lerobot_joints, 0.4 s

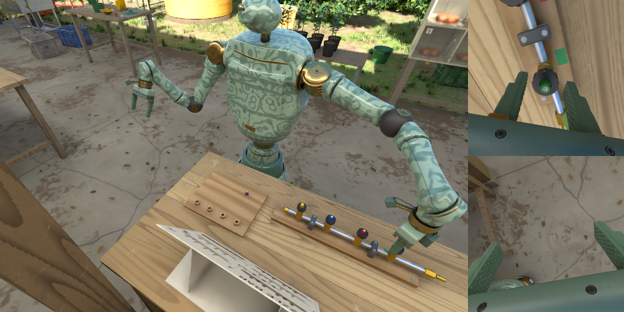R joints 23 19 44 118 132 165 76, 409 -501 143, 48 0 -88, 0 -100 0, 110. L joints 61 79 -57 54 118 -100 -110, 387 700 110, 0 0 -100, -92 40 0, 44. Torso joints 311. Base. Camera 967 520 791, -59 -45 -67, -60 80 0
{"right_j1.pos": 22.8, "right_j2.pos": 19.0, "right_j3.pos": 44.0, "right_j4.pos": 118.3, "right_j5.pos": 131.9, "right_j6.pos": 164.8, "right_j7.pos": 76.4, "right_grip.pos": 100, "left_j1.pos": 61.3, "left_j2.pos": 79.2, "left_j3.pos": -57.2, "left_j4.pos": 53.6, "left_j5.pos": 118.0, "left_j6.pos": -100.5, "left_j7.pos": -109.8, "left_grip.pos": 40, "t1.pos": 311.4, "forward.pos": 0.0, "left.pos": 0.0, "turn_left.pos": 0.0}

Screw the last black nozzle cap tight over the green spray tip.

{"right_j1.pos": 22.7, "right_j2.pos": 19.0, "right_j3.pos": 44.0, "right_j4.pos": 118.3, "right_j5.pos": 131.9, "right_j6.pos": 164.8, "right_j7.pos": 76.4, "right_grip.pos": 100, "left_j1.pos": 66.2, "left_j2.pos": 86.2, "left_j3.pos": -54.2, "left_j4.pos": 62.0, "left_j5.pos": 123.8, "left_j6.pos": -113.3, "left_j7.pos": -101.3, "left_grip.pos": 40, "t1.pos": 311.5, "forward.pos": 0.1, "left.pos": 0.0, "turn_left.pos": 0.0}
